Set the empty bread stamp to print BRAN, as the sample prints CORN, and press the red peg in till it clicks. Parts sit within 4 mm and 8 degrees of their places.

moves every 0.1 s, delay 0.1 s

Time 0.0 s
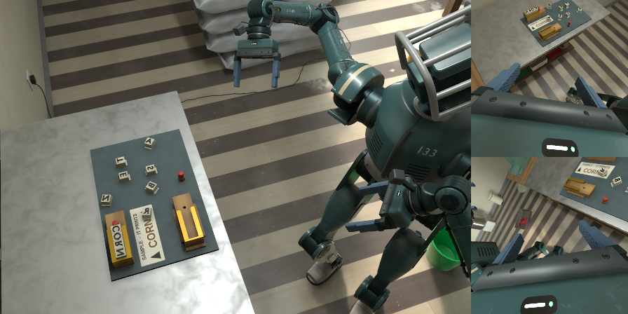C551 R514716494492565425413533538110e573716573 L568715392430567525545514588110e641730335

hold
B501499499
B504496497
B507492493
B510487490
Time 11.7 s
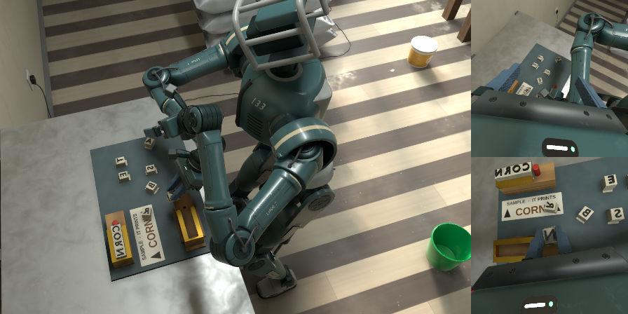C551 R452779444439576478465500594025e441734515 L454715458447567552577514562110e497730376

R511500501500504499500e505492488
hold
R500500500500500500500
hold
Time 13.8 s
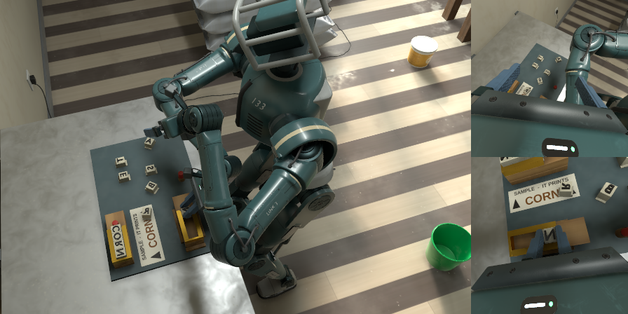C551 R460785432438577482471500596025e449732501 L454715458447567552577514562110e497730376

R500501501500500500510
R500501501500500500508
hold
R499500500
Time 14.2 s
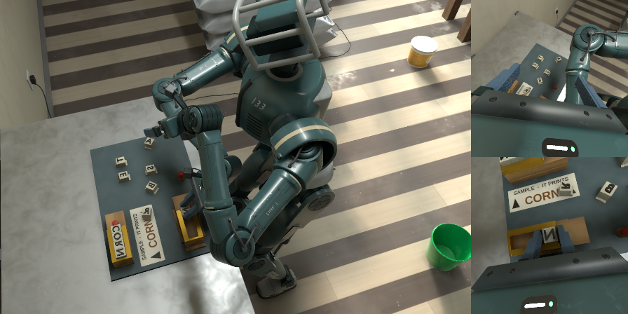C551 R460785432438577482471500596033e449732501 L454715458447567552577514562110e497730376

R499497501
R499491503
R495487514500502501500
R488488529500505501500e486485519
R482492541499508502509e483478525
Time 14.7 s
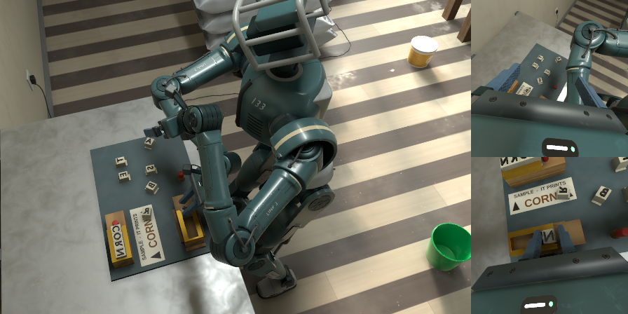C551 R458781437437576483473500596033e445728506 L454715458447567552577514562110e497730376

R479497546499511503500e486471524
R478501547500513503500e490468521
R477503547500514504500e491476522
R477504547500514504500e493480522
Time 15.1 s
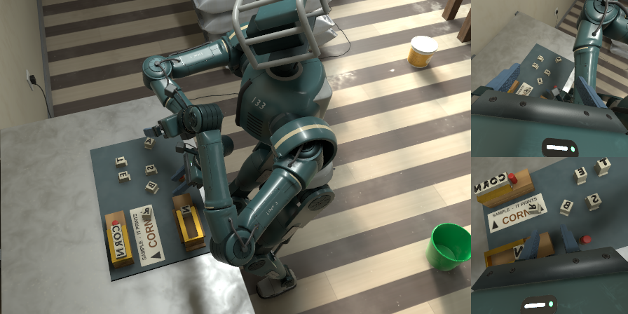C551 R448780459431572494492501600042e440716516 L454716458446567552577514562110e497730376

R477503547501515504500e492486524
R477502547501515504500e493494524
R478503547501515504500
R478503546501514504500
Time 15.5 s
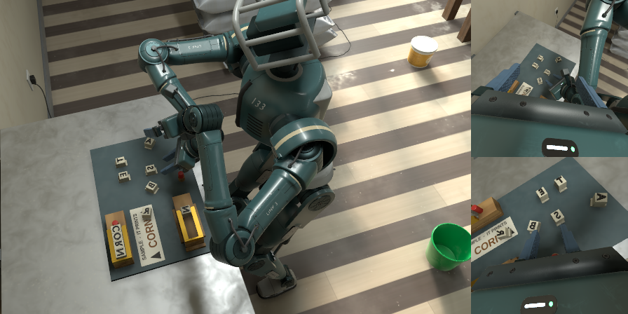C551 R438781480427568510514500599042e437712528 L454715458446567552577514562110e497730376

R478503547501513504500
R479503544501512504500
R480503541501510503500
R483502535501507502500e499495528
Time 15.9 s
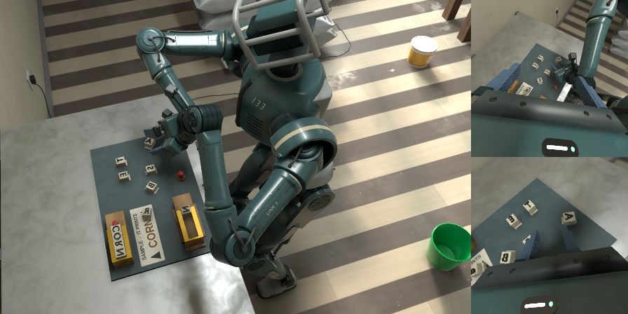C551 R430783497426564523530500595042e434713542 L454715458447567552577514562110e497730376

R487501527501504501500
R492501517500503501500
R497501507500501500500
hold
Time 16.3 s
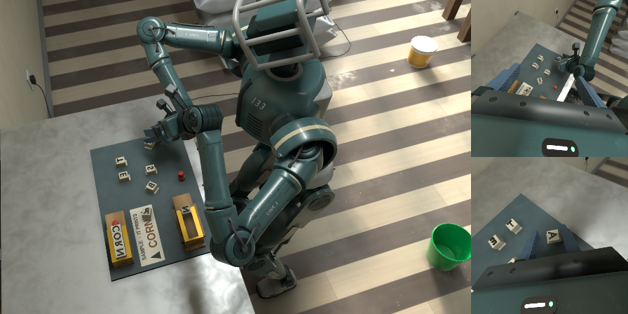C551 R425783508427562528536501593042e434712550 L454715458447567552577514562110e497730376

hold
R500500500
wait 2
R498507501
R496515501
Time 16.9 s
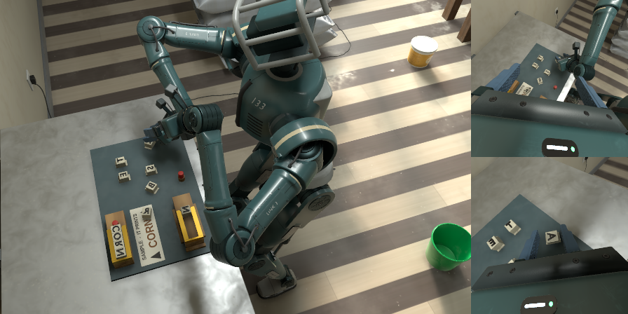C551 R425784508427563528536500593042e434712550 L454715458447567552577514562110e497730376

R495517501
R496515501
R498512501
R499508500
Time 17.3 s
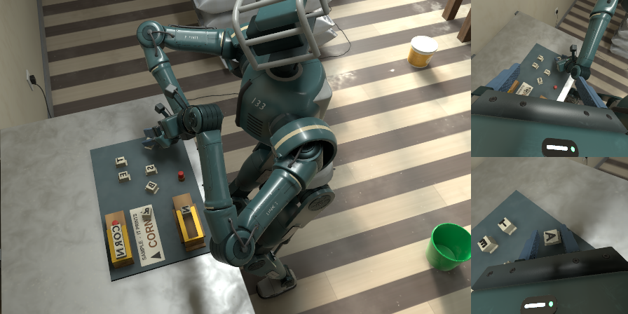C551 R423791508427563528536500593042e434717549 L454715458447567552577514562110e497730376

hold
hold
R500500500500500500460
R500500500500500500460
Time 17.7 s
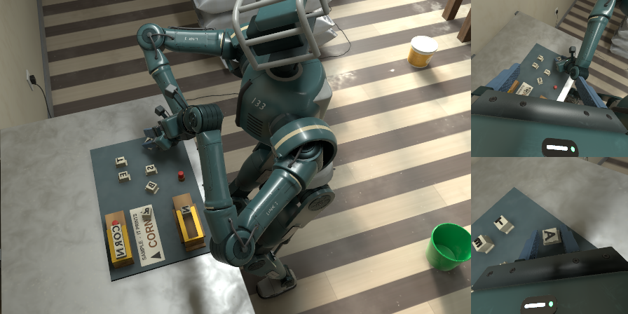C551 R423792508427563528536500593038e434717549 L454715458447567552577514562110e497730376

R500500500500500500461
hold
hold
hold
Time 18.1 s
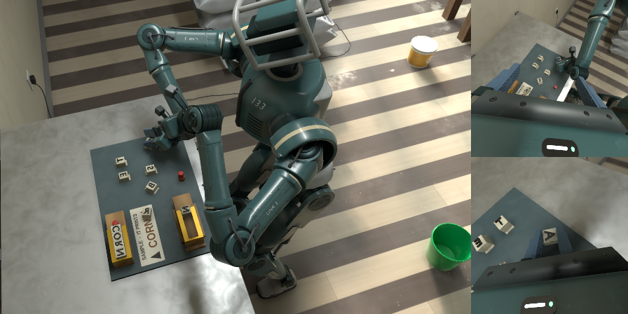C551 R423792508427563528536500593027e434717549 L454715458447567552577514562110e497730376

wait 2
R501492499
R502485496500498500500
R506482487500491500500e502484496
R511483480500485500500
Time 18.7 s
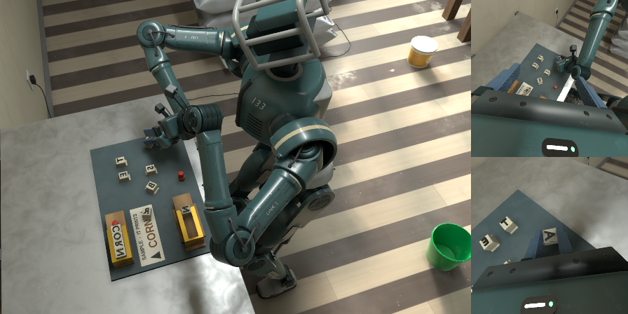C551 R424787506426563523530500595027e434713548 L454716458447567552577514562110e497730376

R513486477500482500500
R512491477500481500500
R511494478500481500500
R511495480500481500500
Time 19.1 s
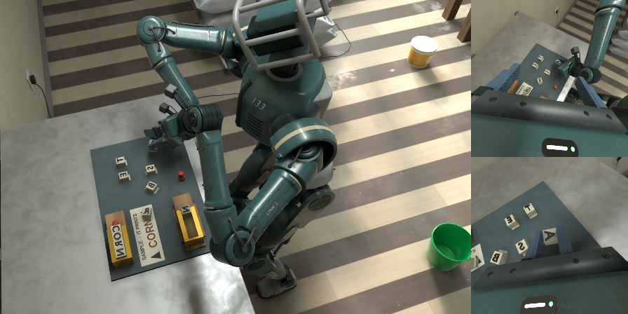C551 R429782496422562502502500600027e435709546 L454715458447567552577514562110e497730376

R510496481500481500500e502488499
R510497482500481500500
R510497482500481500500
R509497483500481499500
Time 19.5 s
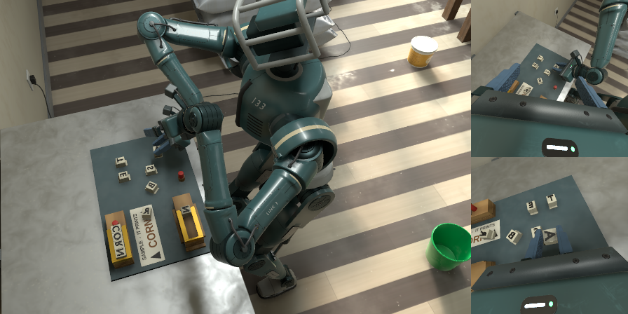C551 R434780486425562477470500595027e436704546 L454715458447567552577514562110e497730376

R509497483500481499500
R509498484500481500500e503490508
R509499484500481500500e502494511
R509498483500481500500e499505519
